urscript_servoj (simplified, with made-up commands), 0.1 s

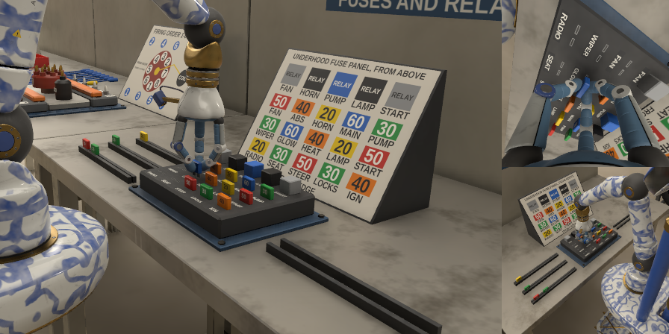R joints -4 11 -1 119 0 53 4, 418 18 949, -6 -1 -100, 100 -1 -6, 4, tips 0 -13 146, 6 6 143, -6 6 143. Torso joints 496. Base. Camera -113 -846 1258, 58 76 -29, 80 -60 3
servoj([-0.0677, 0.1954, -0.0152, 2.0699, -0.0029, 0.9330, 0.0656])
rq_move(248)
set_thumb([0.000, -0.013, 0.146])
set_index([0.006, 0.006, 0.143])
set_middle([-0.006, 0.006, 0.143])
set_torso([0.496])
set_base([0.000, 0.000, 0.0000])

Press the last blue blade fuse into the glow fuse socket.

servoj([-0.0666, 0.1997, -0.0156, 2.0732, -0.0027, 0.9255, 0.0636])
rq_move(255)
set_thumb([0.000, 0.002, 0.137])
set_index([-0.008, -0.005, 0.133])
set_middle([0.008, -0.005, 0.133])
